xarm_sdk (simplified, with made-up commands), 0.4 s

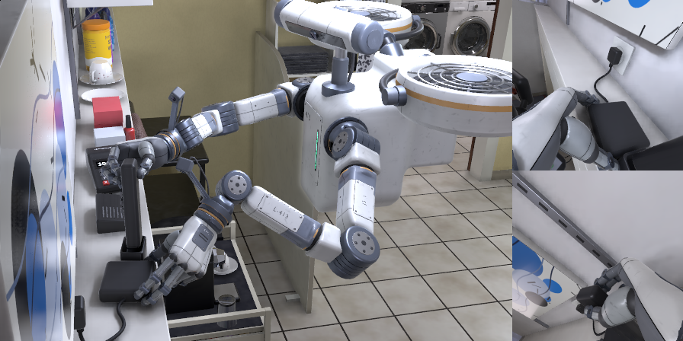R 552 326 176, 11 99 -5, 99 -11 5, 20, tips 16 28 126, 21 64 127, 4 63 126, -10 40 66, -22 39 60. L 535 430 21, 73 -13 -67, -16 -99 1, 95, tips 15 8 124, 25 -102 125, 7 -102 125, -10 -43 56, -22 -41 51. Camera 581 1404 684, -21 -88 -43, -97 23 2
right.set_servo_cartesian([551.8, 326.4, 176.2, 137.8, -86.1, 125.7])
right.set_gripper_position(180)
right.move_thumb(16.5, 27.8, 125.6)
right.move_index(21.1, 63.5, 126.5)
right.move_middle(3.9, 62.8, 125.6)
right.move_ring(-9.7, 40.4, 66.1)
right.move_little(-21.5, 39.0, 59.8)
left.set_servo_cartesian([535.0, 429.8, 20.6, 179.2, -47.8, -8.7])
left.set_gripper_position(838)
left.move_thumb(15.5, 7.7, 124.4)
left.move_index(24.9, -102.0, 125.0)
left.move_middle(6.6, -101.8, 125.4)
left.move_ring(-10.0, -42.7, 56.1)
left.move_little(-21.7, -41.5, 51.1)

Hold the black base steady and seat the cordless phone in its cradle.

right.set_servo_cartesian([554.6, 329.5, 165.8, 155.4, -84.1, 108.6])
right.set_gripper_position(48)
right.move_thumb(18.1, 50.2, 118.7)
right.move_index(20.4, 49.2, 122.1)
right.move_middle(4.4, 53.2, 121.6)
right.move_ring(-9.7, 40.5, 66.2)
right.move_little(-21.4, 39.0, 59.9)
left.set_servo_cartesian([534.8, 428.3, 18.2, 179.9, -47.7, -9.4])
left.set_gripper_position(702)
left.move_thumb(11.6, -22.4, 127.4)
left.move_index(23.4, -81.1, 127.9)
left.move_middle(6.5, -82.8, 125.4)
left.move_ring(-10.1, -43.0, 55.9)
left.move_little(-21.4, -41.3, 51.5)
